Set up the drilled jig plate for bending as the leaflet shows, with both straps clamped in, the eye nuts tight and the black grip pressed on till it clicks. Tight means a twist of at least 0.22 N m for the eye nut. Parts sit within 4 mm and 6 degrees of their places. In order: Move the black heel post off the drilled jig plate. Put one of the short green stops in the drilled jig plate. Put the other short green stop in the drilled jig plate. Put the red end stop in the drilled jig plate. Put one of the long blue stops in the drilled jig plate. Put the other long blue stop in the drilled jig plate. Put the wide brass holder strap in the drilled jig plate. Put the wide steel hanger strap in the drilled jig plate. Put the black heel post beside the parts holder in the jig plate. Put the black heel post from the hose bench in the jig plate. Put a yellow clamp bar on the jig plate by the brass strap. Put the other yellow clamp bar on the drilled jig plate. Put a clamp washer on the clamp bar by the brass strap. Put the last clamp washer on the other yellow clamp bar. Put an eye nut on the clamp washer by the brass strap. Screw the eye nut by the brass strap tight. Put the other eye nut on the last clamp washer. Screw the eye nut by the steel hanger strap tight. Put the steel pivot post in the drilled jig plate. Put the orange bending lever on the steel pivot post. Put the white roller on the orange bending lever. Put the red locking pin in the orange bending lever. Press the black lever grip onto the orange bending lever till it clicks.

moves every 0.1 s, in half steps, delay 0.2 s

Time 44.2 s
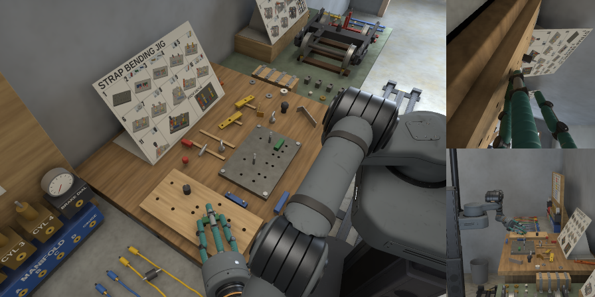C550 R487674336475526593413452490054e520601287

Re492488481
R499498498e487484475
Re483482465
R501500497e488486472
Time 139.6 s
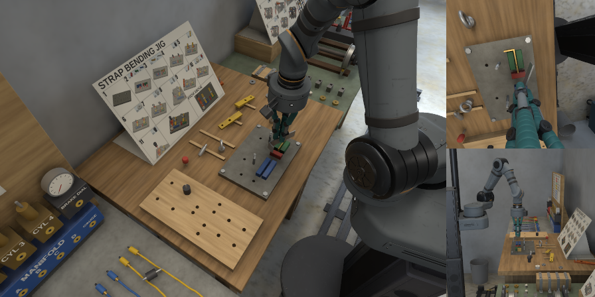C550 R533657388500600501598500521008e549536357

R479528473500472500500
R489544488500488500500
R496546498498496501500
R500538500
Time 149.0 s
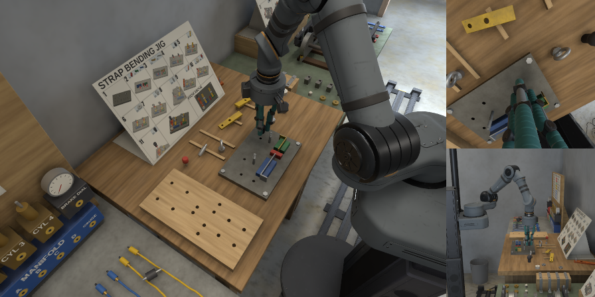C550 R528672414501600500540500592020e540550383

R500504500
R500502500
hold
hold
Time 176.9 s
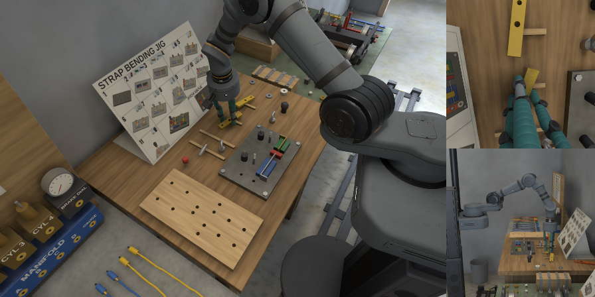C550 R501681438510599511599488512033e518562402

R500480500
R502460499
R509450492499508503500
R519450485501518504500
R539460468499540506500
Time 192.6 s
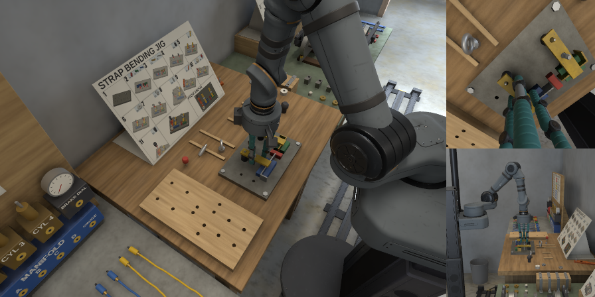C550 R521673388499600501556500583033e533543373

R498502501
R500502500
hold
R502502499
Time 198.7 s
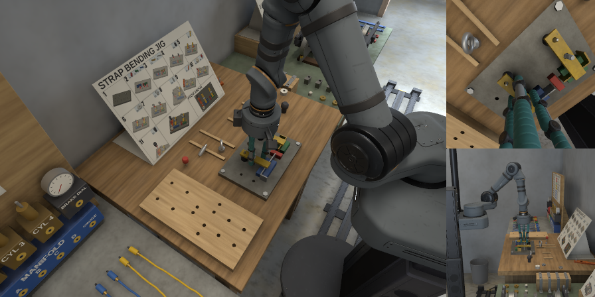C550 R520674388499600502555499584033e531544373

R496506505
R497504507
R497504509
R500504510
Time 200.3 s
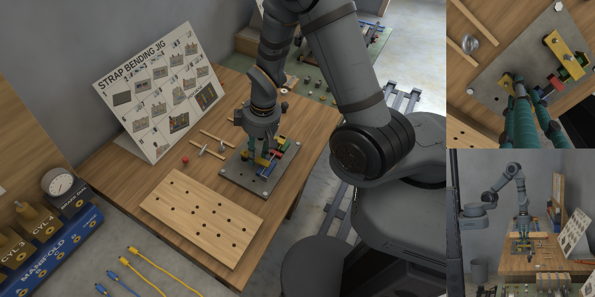C550 R521674388498600502555500584033e532544374

R501504497
R499504496
R497504495
R495504496
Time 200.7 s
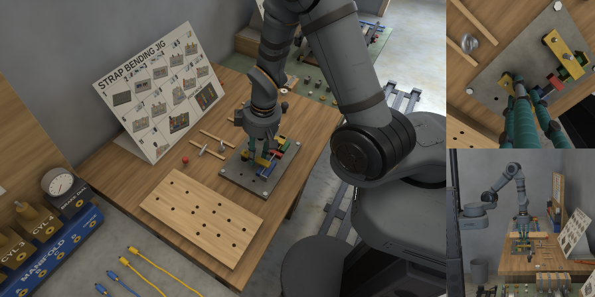C550 R521674388498600502555499584033e532544373

R493504497
R493504500
R491506501
R491506501
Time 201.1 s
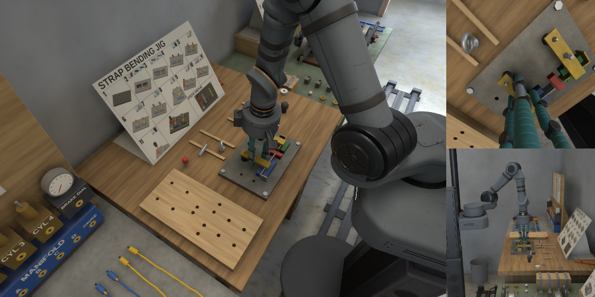C550 R521674388499600502555499584033e531544373

R491504501
R491504504
R489504505
R492504506
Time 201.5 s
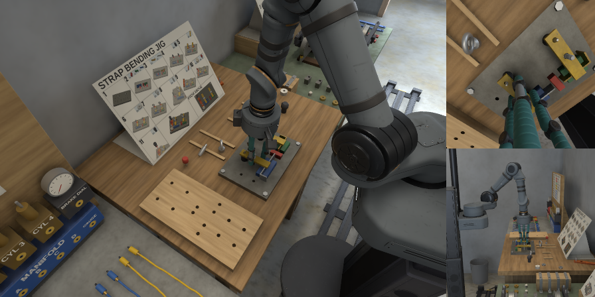C550 R520674388499600502555499584033e531544373

R495506506
R497504507503498501500
R501504504
R502504503
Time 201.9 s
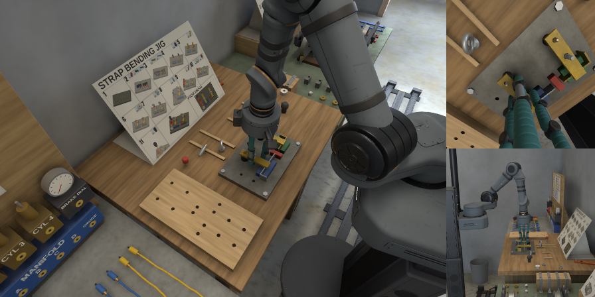C550 R520674388499600502554499584033e531544373

R504504502
R503504501
hold
R501504502500502500500
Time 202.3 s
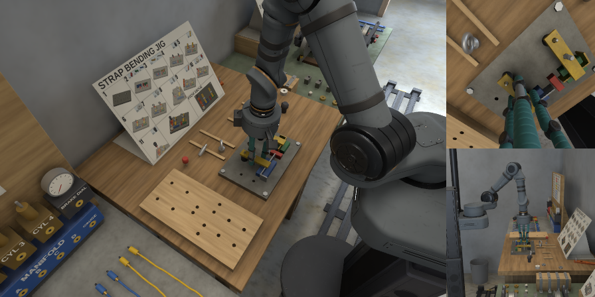C550 R521674388499600502554499584033e532544373

hold
R504504502
hold
R507504503
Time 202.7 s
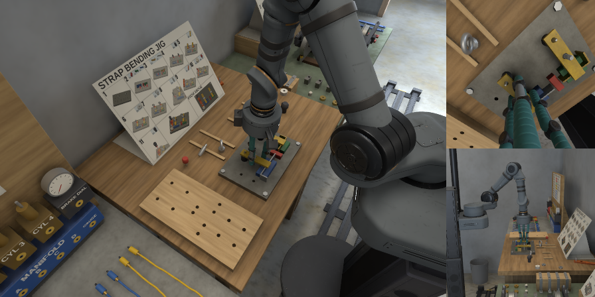C550 R521674388498600502555499584033e532544373

R508504502
R510504500
R513504501
R514504500
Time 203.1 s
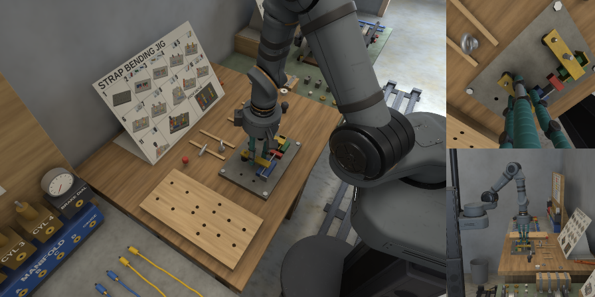C550 R521674388498600502555499584033e532544374

R501498502500500500500
hold
hold
R503500501
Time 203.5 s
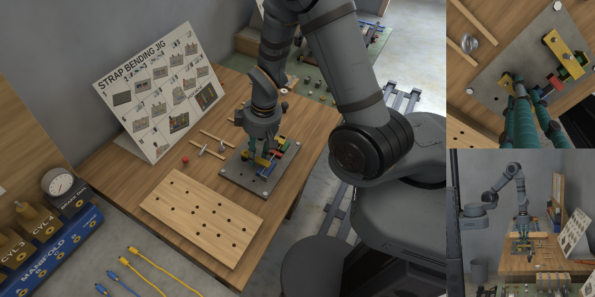C550 R521674388498600502555500584033e532544374

hold
R503500501500500500515
R503500501500500500510
hold
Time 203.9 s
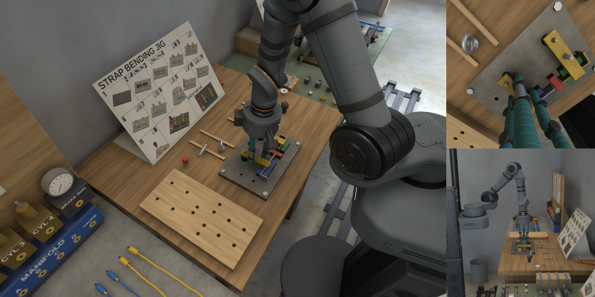C550 R521674388498600502555499584035e532544374

hold
R500490500
R500468500e520478472
R502450503e530466462
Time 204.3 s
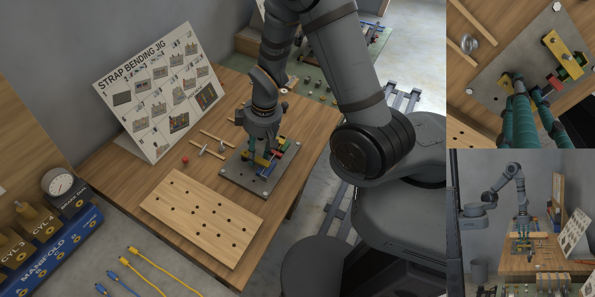C550 R521674388498600502555499584043e533543373

R504442509
R507456534499500498494
R514480570
R521502597
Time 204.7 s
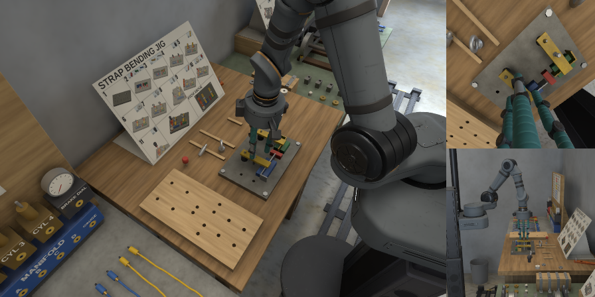C550 R522663390498600502555499584043e539536367

R526514611
R527518613
R527516613500500500500
R528516614
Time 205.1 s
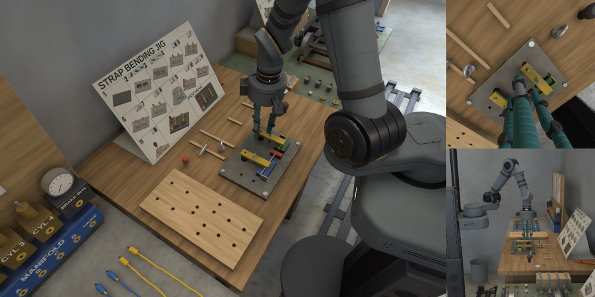C550 R527664415499600501555500584037e541540385

R528518614500500500500
R527518613
R525516614
R527516613502502499500
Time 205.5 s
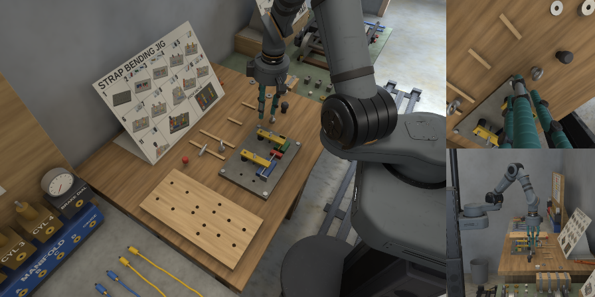C550 R533667437500600500555500584037e545548405

R526516608
R522514599
R519512584
R514516563
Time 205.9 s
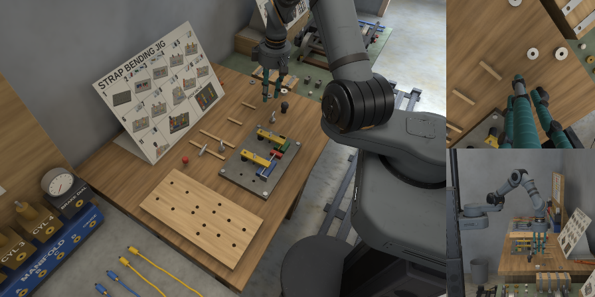C550 R539671461501600499556500583037e549558422

R508522536501500502500
R501522516
R501518504
R500510500
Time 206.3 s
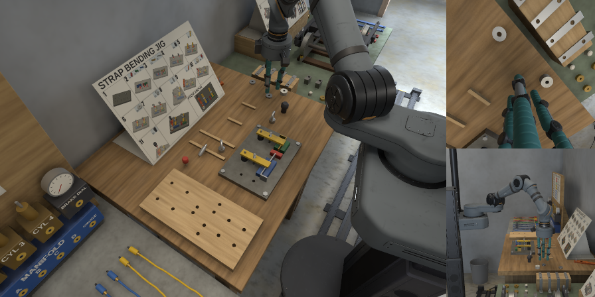C550 R542675473500600499556501583037e551564429

R499506498
hold
R500502500
hold
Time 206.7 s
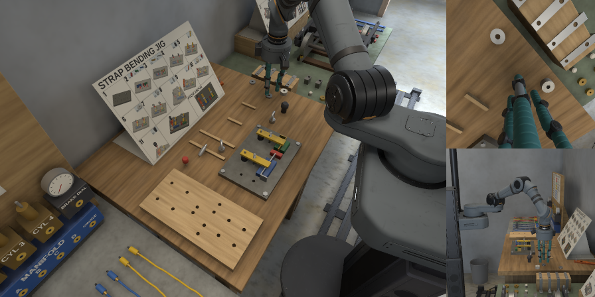C550 R541677473500600500556500583037e551565430

hold
hold
R501514497
R501528494
R501530497
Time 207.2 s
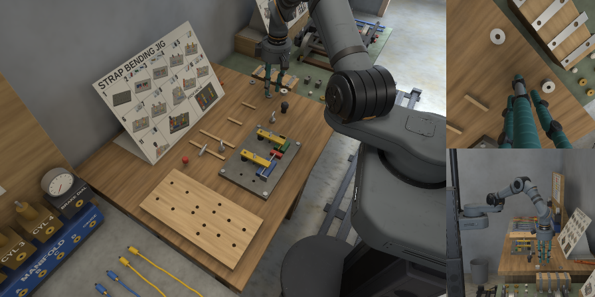C550 R541677473500600500556500583037e551566430

R502524499
R500512500
hold
R500502500
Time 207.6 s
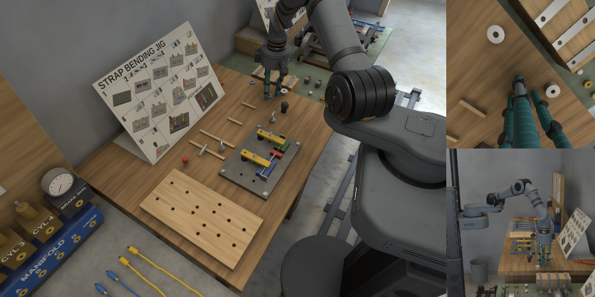C550 R542683472500600500556500583037e551569431

R500502500500500500478
hold
hold
hold
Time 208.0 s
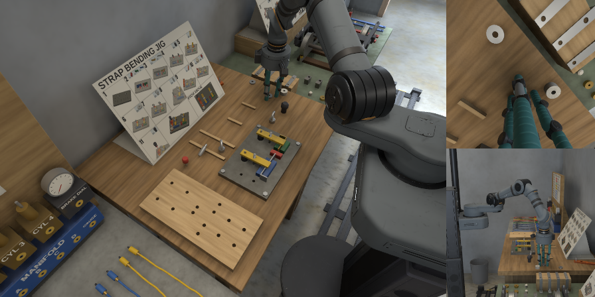C550 R542683473500600500556500583034e551569431

hold
hold
hold
hold
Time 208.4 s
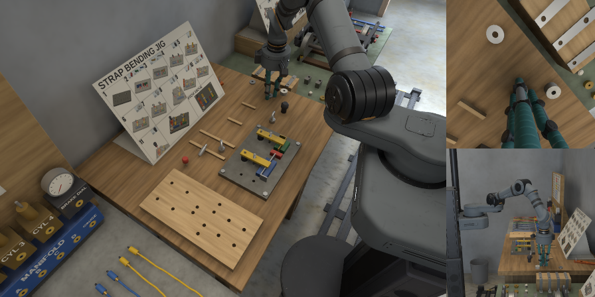C550 R542683472500600500556500583024e551569431

R500482500e499494488
R499462496
R497456478
R495460455
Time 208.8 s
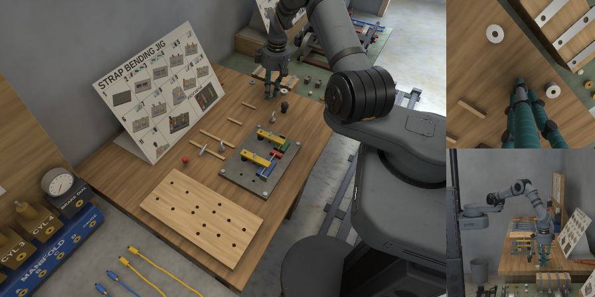C550 R542681473500600500556500583024e551567429

R493466427
R489472403
R487472390
R488472387
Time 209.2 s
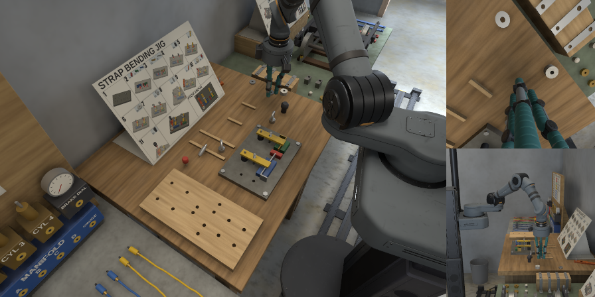C550 R540672460499600501556500583024e549555417

R488472387
R488472387
R487472390
R489474396
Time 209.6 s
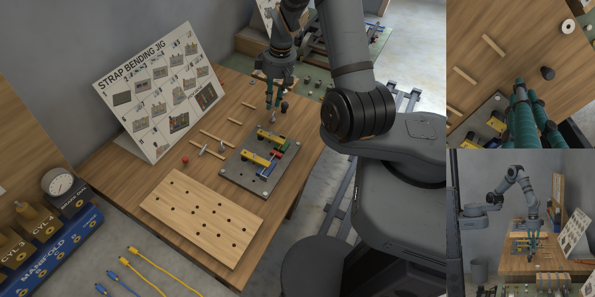C550 R537665432499600501555499583024e547544398

R491480409
R493488427
R495506455
R498522480
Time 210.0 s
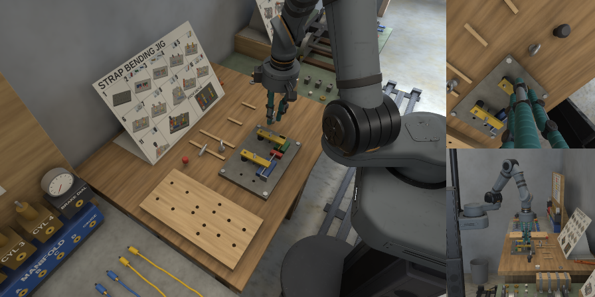C550 R535661412500600501556500583024e546537382

R498522497
R498514501
R499508498
hold
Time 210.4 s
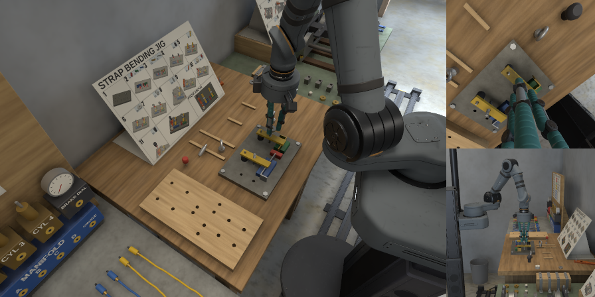C550 R535665409500600500556500583024e544539384

R500502500
hold
hold
hold
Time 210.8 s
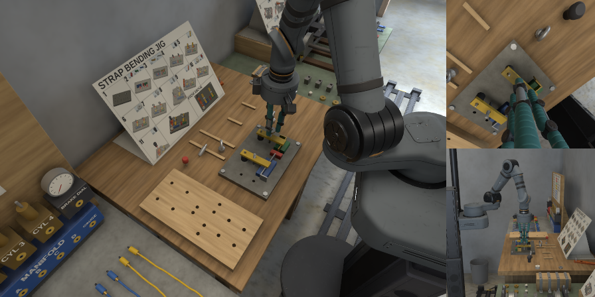C550 R535666409500600500556500583024e544539384

hold
R501504502
R503508501
R503508501
R500508500
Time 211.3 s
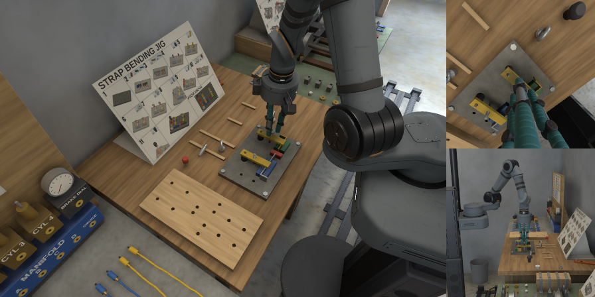C550 R535667409500600500556500583024e544540385

R500510500
R500500500
hold
hold
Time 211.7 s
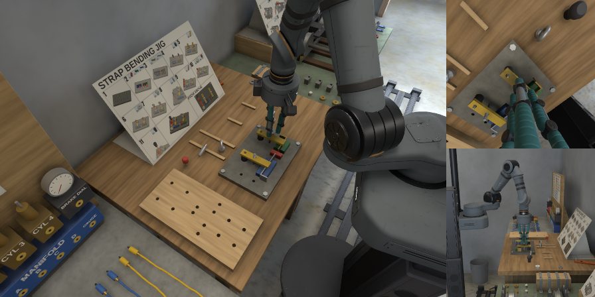C550 R535667409500600500555500583024e544540385

hold
hold
hold
hold
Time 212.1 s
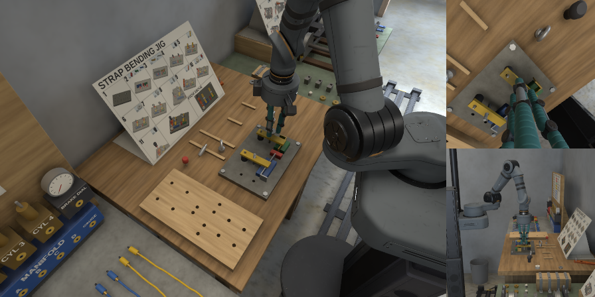C550 R535667409500600500556500583024e544540385

R497502499
hold
R497504499
hold
R502500499
R503500501
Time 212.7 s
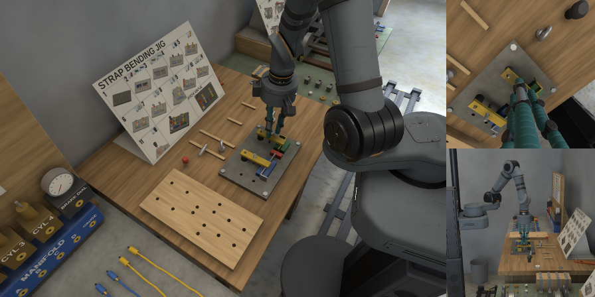C550 R535668409500600500555500583024e544541385

R501502502
R502504503
R501504504
hold
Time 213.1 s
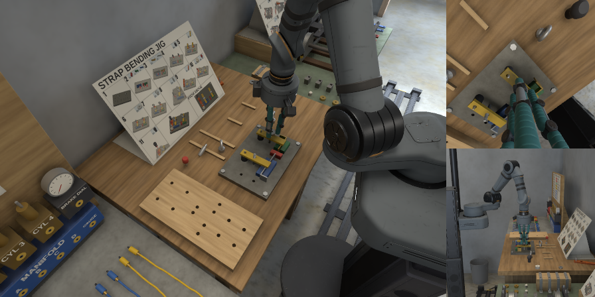C550 R535668409500600500555501583024e544541386

R499502503
hold
hold
hold
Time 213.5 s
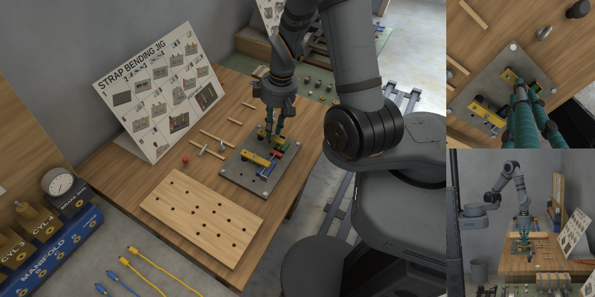C550 R535668409500600500555500583024e544541386

R501504502
R501508502
R499510503
R499510503
R499510503
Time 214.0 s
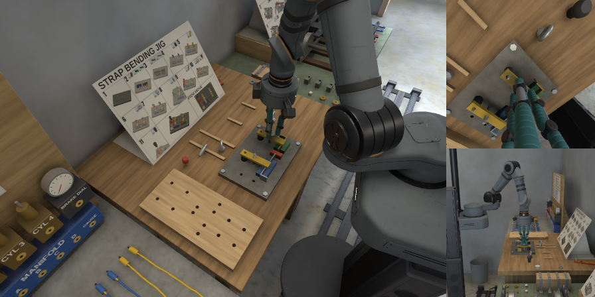C550 R535670409500600500555500583024e543542387

R501510502
R501506502
R500500500
hold
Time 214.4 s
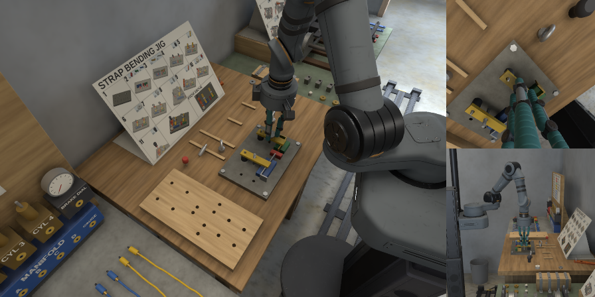C550 R535671409500600500555500583024e543543388

R501500502
hold
hold
hold
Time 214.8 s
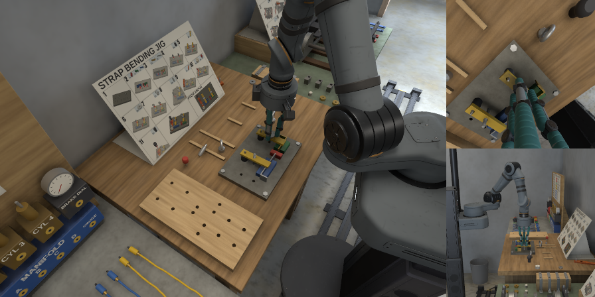C550 R535671409500600500556500583024e543543388

R501500502500500500514
R501500502500500500508
hold
hold
R499498498
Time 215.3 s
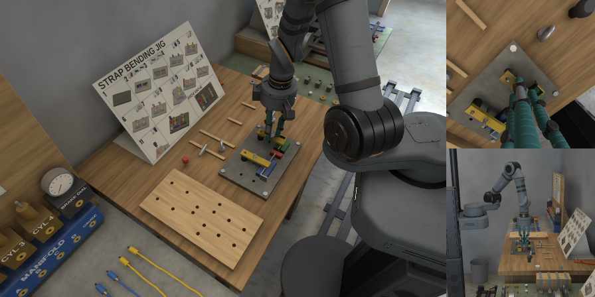C550 R535671409500600500556500583032e543543388

R499478498
R499456503499500498505
R499452523
R495462549500498500500
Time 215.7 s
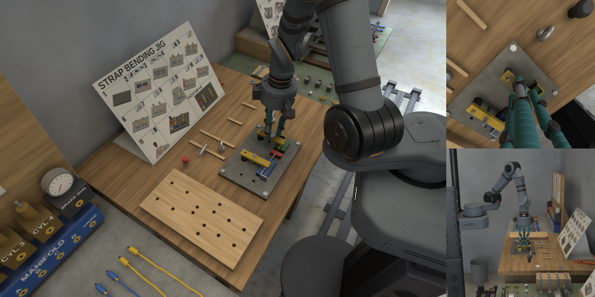C550 R535668409500600500556500583032e544540385

R492488583
R489510610500500500500
R486520621
R486520624
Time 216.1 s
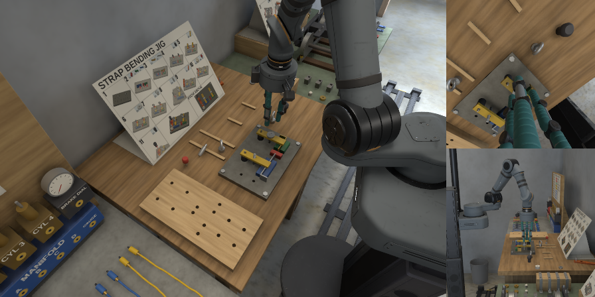C550 R534662423500600500555500584037e544541393

R488520623
R489520624
R487520626
R486520624
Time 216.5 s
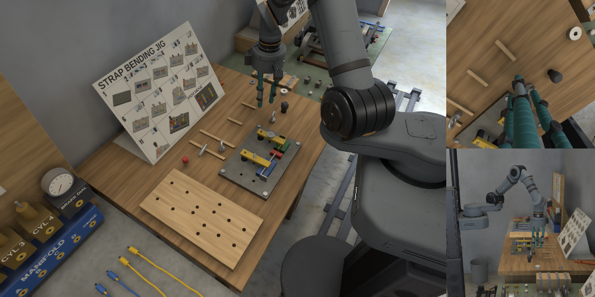C550 R531666450501600499555500583037e543553413

R488518623
R488518620
R489518607
R490516592
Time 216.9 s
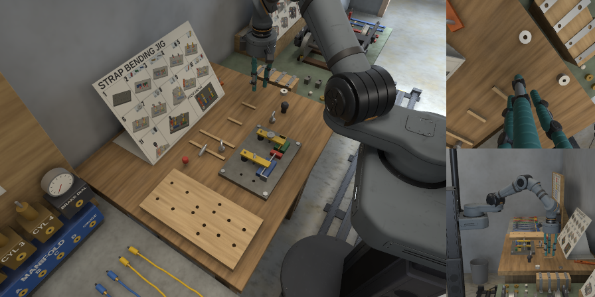C550 R528671480502600499555500583037e544570432

R491516567
R494518543
R496518522
R497516507
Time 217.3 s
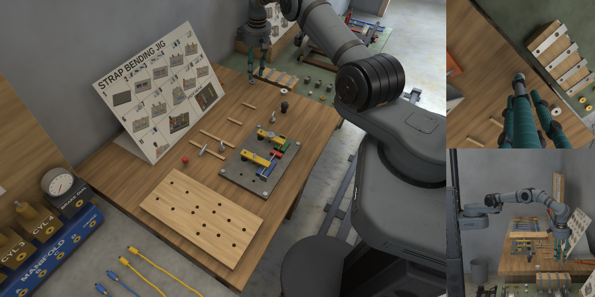C550 R526674495501600499555500583037e547587443

R497510502
R497506502
hold
hold
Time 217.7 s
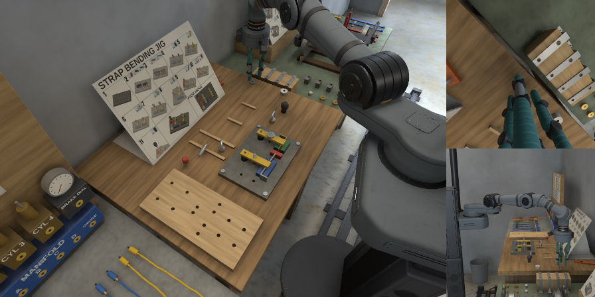C550 R526677496501600500555500583037e548589443

hold
hold
R501514494
R503528491
